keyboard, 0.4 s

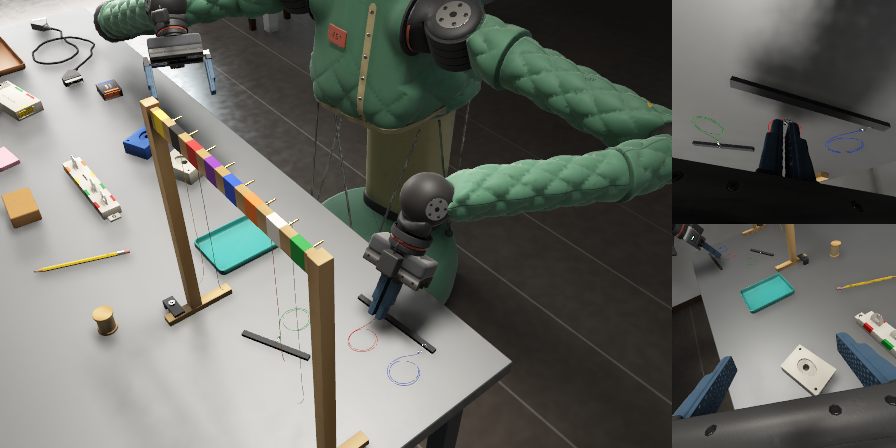R -325 702 1212, 23 58 -79, -95 -4 -30, 110. L 66 844 732, -36 86 -36, 74 3 -67, 5. Camera 1658, 0 66 75, 100 1 0

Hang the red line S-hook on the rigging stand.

L> r57 s3 i3 q14 j7
